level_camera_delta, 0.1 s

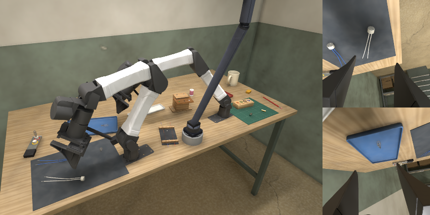R -202 555 922, -71 70 -7, 12 3 -99, 75. L -284 552 555, -42 88 -20, 2 -21 -98, 75. Camera 660, 1 51 86, 100 -2 0

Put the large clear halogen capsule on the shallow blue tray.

R503500500500500500500 L500498500
